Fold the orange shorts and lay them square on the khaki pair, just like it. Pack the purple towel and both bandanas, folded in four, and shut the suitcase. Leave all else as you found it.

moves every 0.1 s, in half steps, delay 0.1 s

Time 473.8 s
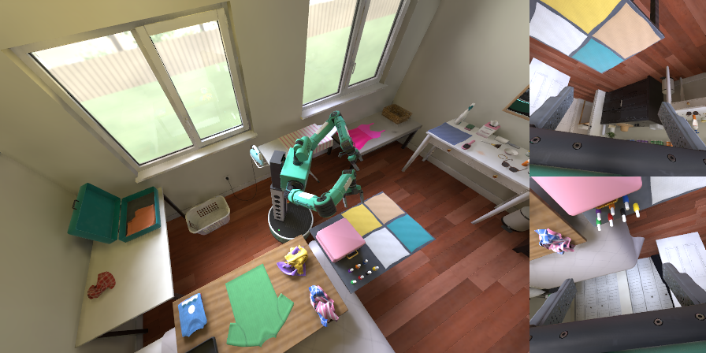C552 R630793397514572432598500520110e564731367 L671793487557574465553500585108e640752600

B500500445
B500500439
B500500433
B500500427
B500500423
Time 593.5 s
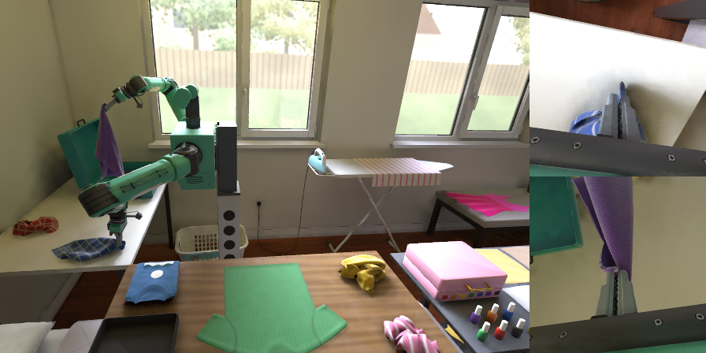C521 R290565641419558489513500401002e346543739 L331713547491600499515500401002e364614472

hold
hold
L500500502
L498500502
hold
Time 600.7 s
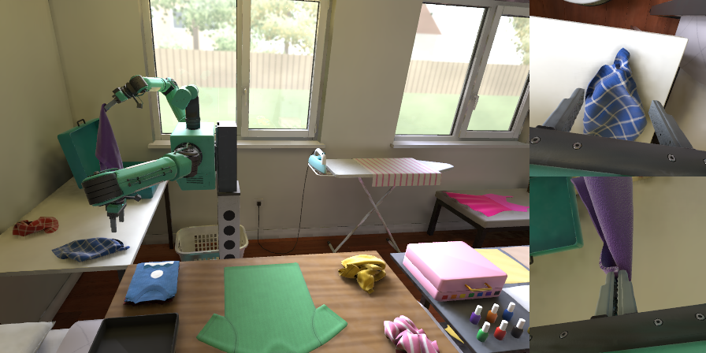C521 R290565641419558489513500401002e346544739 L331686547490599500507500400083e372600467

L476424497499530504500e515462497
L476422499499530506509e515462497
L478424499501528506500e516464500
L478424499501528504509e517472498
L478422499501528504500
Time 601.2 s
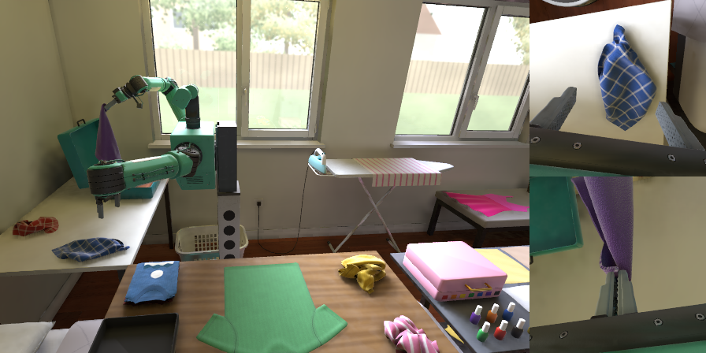C521 R290565641419558489513500401002e346543739 L325666546485599503480501402101e378591466

L478428499499526504500
L488454499499518504500
hold
L502498500
hold
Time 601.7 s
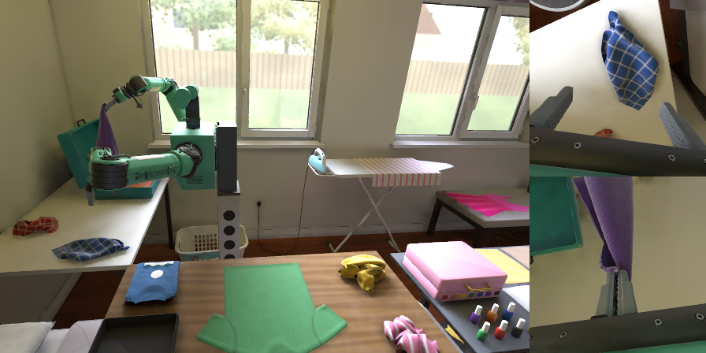C521 R290565641419558489513500401002e346543739 L321652546483598507463500407110e381587466

hold
hold
R502508498 L495498503509510506500
R502518492500500498500 L489498506517522514500
R501522488 L487498505521528517500
R501522488500500498500 L487496505521530517500
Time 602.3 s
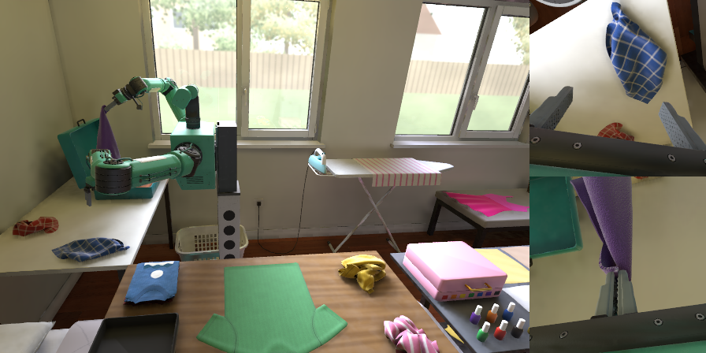C521 R290567640420558489513500401002e345544738 L319653547478596516453504412110e384589464

R500522492500500498500 L487496505523528517500
R499522494500500498500 L486494507523528517500
R500522492500500498500 L488496508521528517500
R500524492501500496500 L488494508521528517500
R500524492 L489494506523528517500
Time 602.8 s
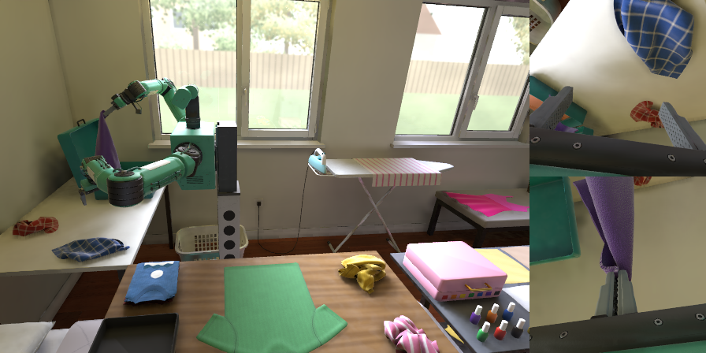C521 R289573637421560489513500401002e342544736 L315652548472587541431511428110e394597460

R500522492498500498500 L489494506523530517500e519514496
R502522490500498498500 L489494506522530519500
R500522492500498498500 L490494508520528519500
R500522492500500498500 L490494506521528517500
R500522492 L490494506523528517500
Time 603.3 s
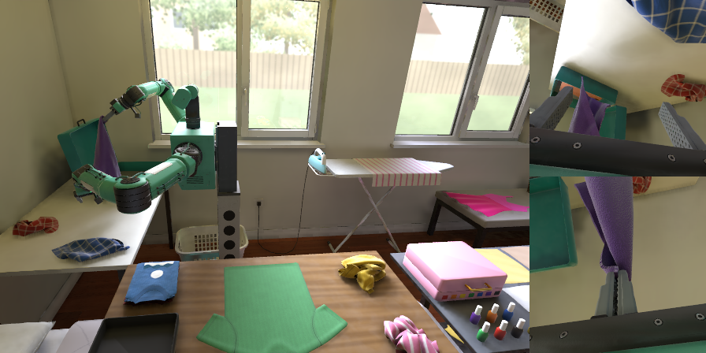C521 R289580634422562489514500401002e339545734 L311651549472572564414510451110e400601458

R500522492500500498500 L490494506523530517500
R500522492501500496500e490500490 L492494507521530517500
R500522492e490498490 L492492507520528519500
R501520494500500498500e488502489 L495492505521526517500
R503512497e489504494 L497494503514518511500
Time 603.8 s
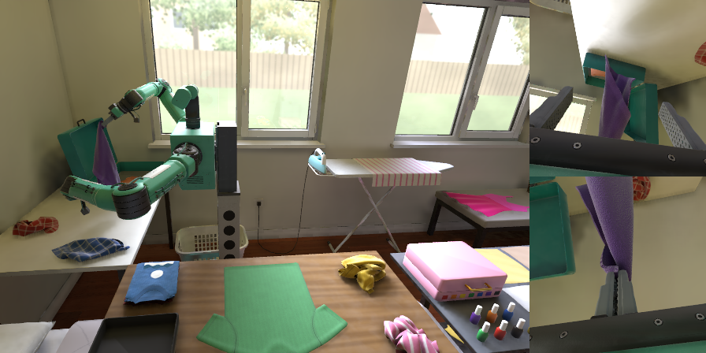C521 R288586632424564489514500401002e336545731 L308650550481554582403503476110e399606458

Re496502499
hold
hold
hold
hold
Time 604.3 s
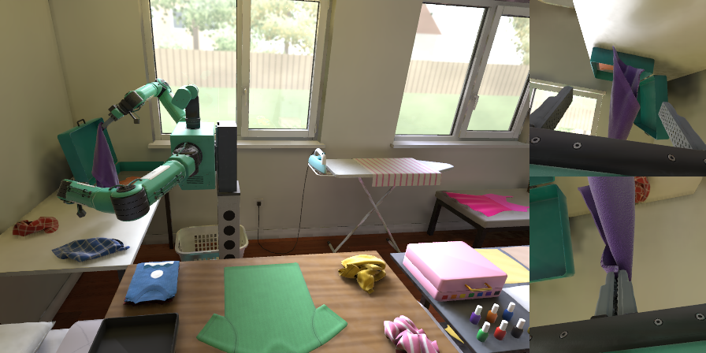C521 R288587631424564489515500401002e335545730 L308649550484550585402501482110e397608459

R499500504
hold
hold
R503498505
hold
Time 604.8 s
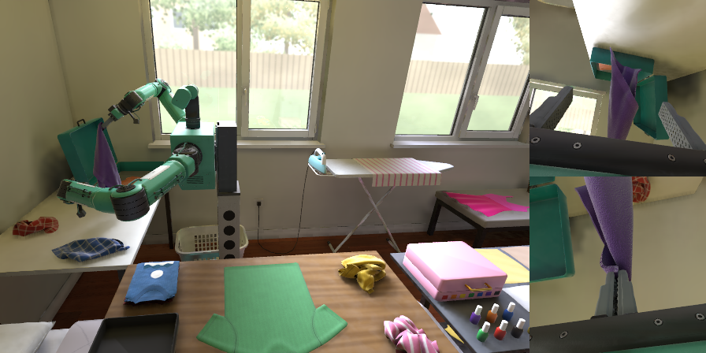C521 R288588631424564489515500401002e335546730 L308649550484550585402501482110e397608459

hold
hold
hold
hold
hold
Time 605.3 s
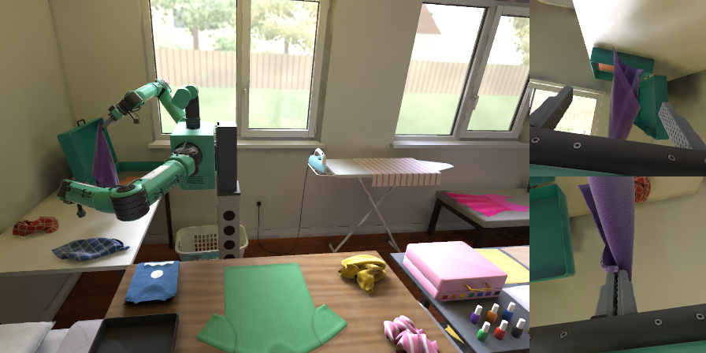C521 R288588632424564489515500401002e335546730 L308649550484550585402501482110e397608459

hold
hold
hold
hold
hold
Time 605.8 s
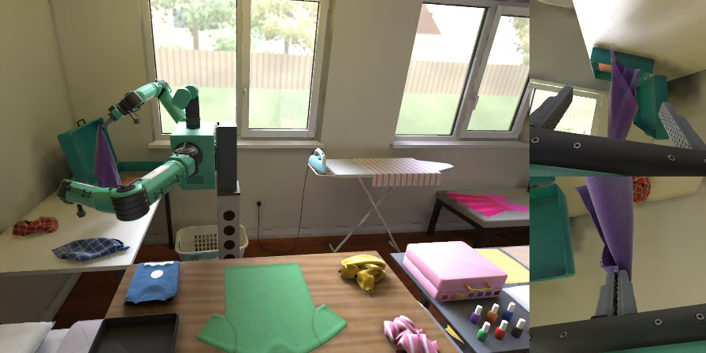C521 R288588632424564489515500401002e335546730 L308649550484550585402501482110e397608459

hold
hold
hold
hold
hold
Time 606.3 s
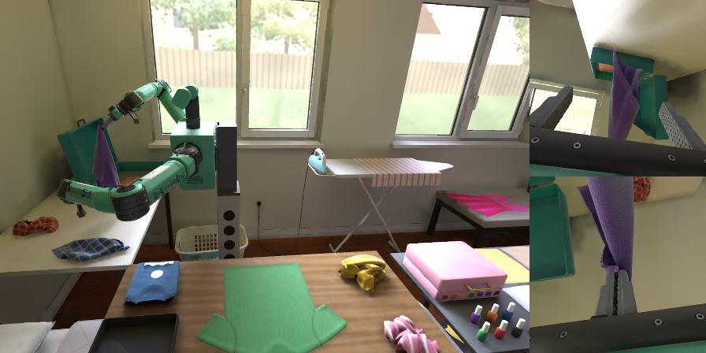C521 R288588632424564489515500401002e335546730 L308649550484550585402501482110e397608459

hold
hold
hold
hold
hold
